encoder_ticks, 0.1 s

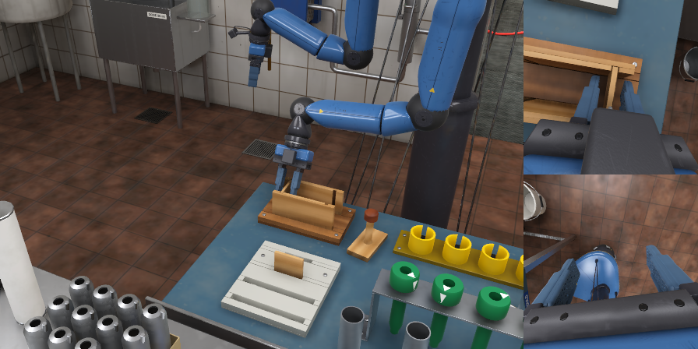R joints 40 -7 122 0 -107 164, 331 -421 204, 11 -8 -99, -41 -91 3, 94. L joints -43 -2 88 -33 -86 92, 405 72 74, 37 39 -84, 72 -69 -1, 32. Torso joints 845. Base. Camera 840 1169 891, -27 -80 -54, -95 32 -1
2498,1964,3441,2051,830,3919,94,1554,2021,3047,1678,1066,3091,32,845,0,0,2048

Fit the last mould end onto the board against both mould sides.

2498,1964,3441,2051,830,3919,94,1554,2020,3058,1678,1058,3086,33,845,0,0,2048
